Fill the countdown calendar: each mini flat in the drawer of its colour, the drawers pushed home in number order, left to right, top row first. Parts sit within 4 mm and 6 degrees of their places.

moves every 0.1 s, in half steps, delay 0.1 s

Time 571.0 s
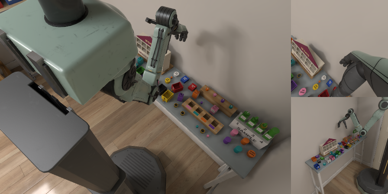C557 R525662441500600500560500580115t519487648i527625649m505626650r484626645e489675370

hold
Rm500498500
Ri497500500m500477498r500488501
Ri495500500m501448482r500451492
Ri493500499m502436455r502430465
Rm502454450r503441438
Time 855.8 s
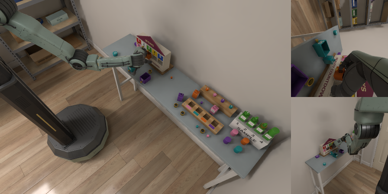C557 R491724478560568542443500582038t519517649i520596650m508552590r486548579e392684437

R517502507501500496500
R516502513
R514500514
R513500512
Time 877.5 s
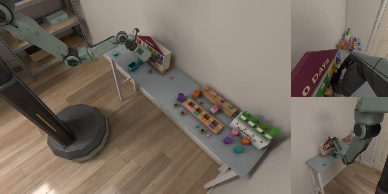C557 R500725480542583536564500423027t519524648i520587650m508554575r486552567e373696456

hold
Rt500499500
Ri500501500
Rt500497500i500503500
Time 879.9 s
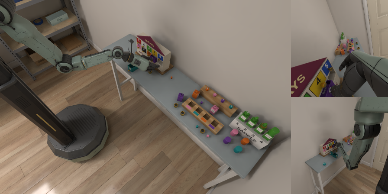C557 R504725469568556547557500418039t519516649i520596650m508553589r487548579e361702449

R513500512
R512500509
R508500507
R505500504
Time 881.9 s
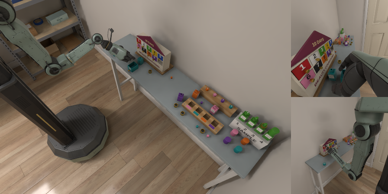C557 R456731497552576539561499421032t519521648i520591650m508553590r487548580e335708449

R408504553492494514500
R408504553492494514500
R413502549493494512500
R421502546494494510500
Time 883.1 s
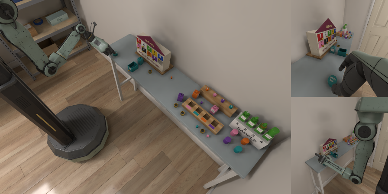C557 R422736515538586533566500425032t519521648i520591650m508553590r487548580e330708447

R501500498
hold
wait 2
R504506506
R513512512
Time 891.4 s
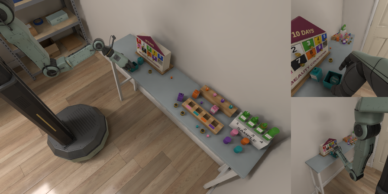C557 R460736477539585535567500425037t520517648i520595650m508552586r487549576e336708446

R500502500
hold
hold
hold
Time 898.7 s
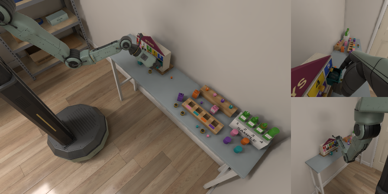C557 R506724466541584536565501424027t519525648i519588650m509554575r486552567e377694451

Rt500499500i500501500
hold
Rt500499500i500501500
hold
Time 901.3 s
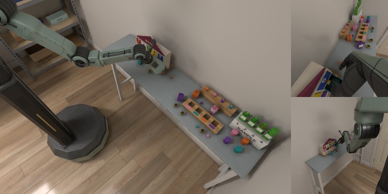C557 R513723461510570571569546445038t520517648i520595650m508553589r487548580e396681440

R511516489516494515500
R506510491510496508500
R502502494505498504500
R499500497
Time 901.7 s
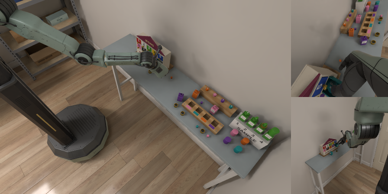C557 R515725459500562578567558453038t520517648i520595650m508553589r487548580e405671435

hold
hold
hold
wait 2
R500500500
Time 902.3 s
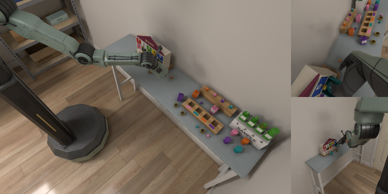C557 R515725459500562578567558454038t520517648i520595650m508553589r487548580e405670435

hold
R502500501
R501500503
R499500502
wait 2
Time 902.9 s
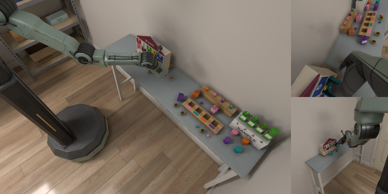C557 R515726459500562578567558454038t520517648i520595650m508553589r487548580e406670435

R500506504
R503514510
R504518517
R506520517500500500500
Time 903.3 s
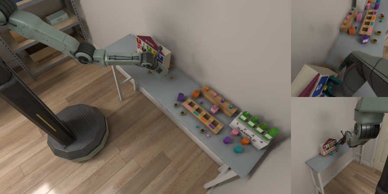C557 R515728461500562578567559454038t520517648i520595650m508553589r487548580e406670435

R504518510
R501512503
hold
R499504502i499500500
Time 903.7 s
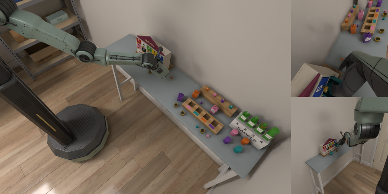C557 R516731463500562579567559454039t520516648i520595650m508553589r487548580e407668436

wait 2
Rt498502500
R500502504
R504502506
R505502509
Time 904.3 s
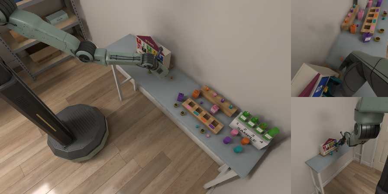C557 R516731463500562579566559454039t520515648i519595650m508553589r487548580e408667436

R507502509
R508502507
Rt499503500
R503502503t499504500
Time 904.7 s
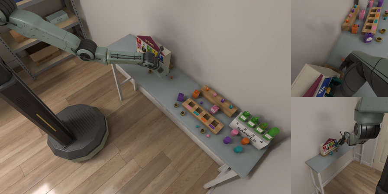C557 R517730464500562579567559454040t519515648i519595650m508553589r487548580e409666437

R502502501t500504501
Rt500505501
R500498500
R498490499
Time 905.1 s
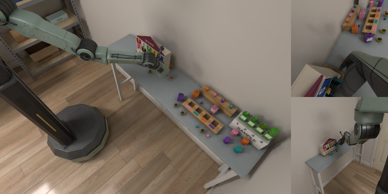C557 R518730464500562579566559454040t519515649i519595650m508553589r487548580e410665437

R494482493t501504499
R489476485t501501499
R488480480t501498499
R490486483t500497500
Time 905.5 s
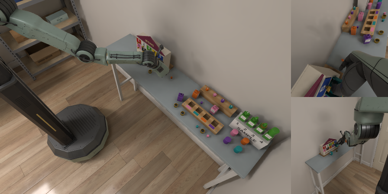C557 R516727463500562578566558453035t519520649i519595650m508553589r487548580e407668436

R494496487
R497500490
hold
hold
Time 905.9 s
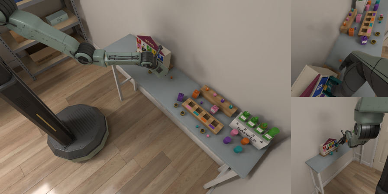C557 R515725459500562578566559454038t519517649i519595650m508553589r487548580e406670435

hold
hold
hold
R500498500499502497500
R496494499498504495500
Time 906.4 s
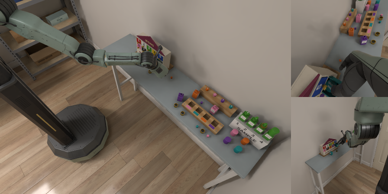C557 R515725459500562578567558453038t519517649i519595650m508553589r487548580e405671435

R493494495498508488500
R490494494496514483500
R486494492493518480500
R484492491492518477500
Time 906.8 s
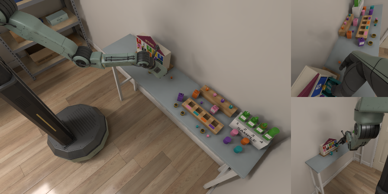C557 R514724458513564576568550446038t519517649i519595650m508553589r487548580e395681437

R481492488493518475500
R481492488493518475500
R479496487491518475500
R478498489491518475500
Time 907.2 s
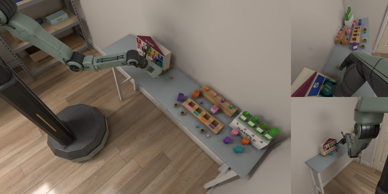C557 R511722455532565569567536436038t519517649i519595650m508553589r487548580e385690439

R480502490491516475500
R483506493490516477500
R484508496491514479500
R486508497490512481500
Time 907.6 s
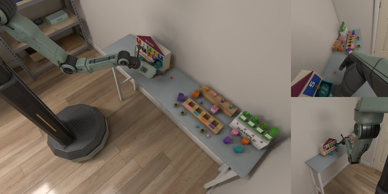C557 R507723452553562558563517424038t519517649i519595650m508553589r487548580e369699442

R487508499491510484500
R489510500493510484500
R493510501493508486500
R499512504494506489500
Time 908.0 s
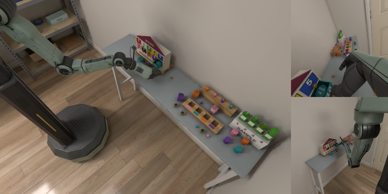C557 R506724452564558551559505419038t519517649i519595650m508553589r487548580e363701443

R504508506
R506506507
R512494509
R513486512
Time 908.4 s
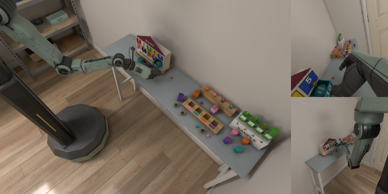C557 R506726452568556547557500418038t519517649i519595650m508553589r487548580e362702444

R510488508
R507496505
R507500505
R510500508
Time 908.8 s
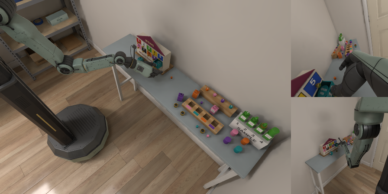C557 R508724454568556547557500418038t519517649i519595650m508553589r487548580e365701445

R511500511
R513500512
R513500512
R513500512
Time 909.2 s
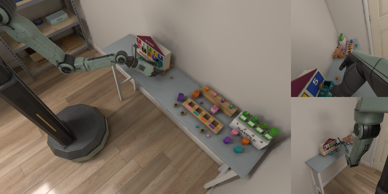C557 R511724456568556547557500418038t519517649i519595650m508553589r487548580e367700446

R513502512
R513502512
R513502510
R512504509
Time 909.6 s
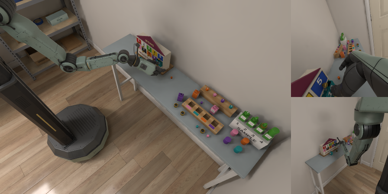C557 R514724459568556547557500418038t519517649i519595650m508553589r487548580e371698447

R510502508
R508502507
R506502507
hold
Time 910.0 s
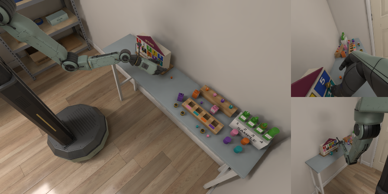C557 R516725461568556547557500418038t519517649i519595650m508553589r487548580e373697448

R502500501
hold
R501500503
hold
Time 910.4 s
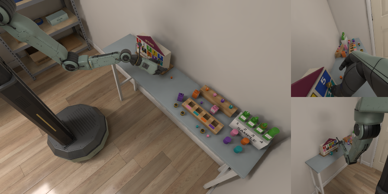C557 R516725461568556547557500418038t519517649i519595650m508553589r487548580e373697448

R499500502t501498500i501501500
R493498497t501493500i500505500
R485496490t501488500i500508500
R473494476t500488500i500510500
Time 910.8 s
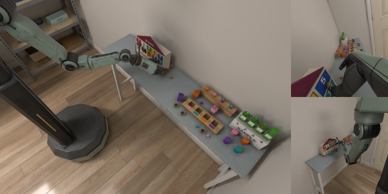C557 R515725461568556547557500418043t520513649i519598650m508553589r487548580e372697448

R462492465t500490500i500511500
R453498455t500491500i500511500
R450504454t500493500i500509500
R455508461t500495500
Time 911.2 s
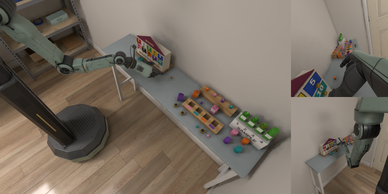C557 R505724451568556547557500418065t520499649i519614650m508553589r487548580e361702444

R466506471
R477502482
R485502490
hold
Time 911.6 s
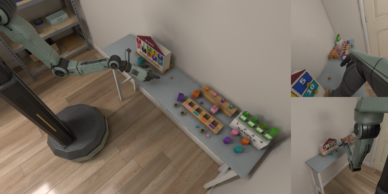C557 R499725447568556547557500418069t520496649i519616650m508553589r487548580e355704442

hold
hold
hold
hold
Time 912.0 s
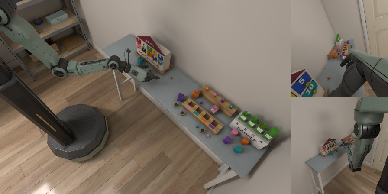C557 R499725447568556547557500418069t520496649i519616650m508553589r487548580e355704442

hold
hold
hold
hold
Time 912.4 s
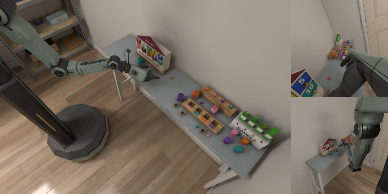C557 R499725447568556547557500418069t520496649i519616650m508553589r487548580e355704442

done
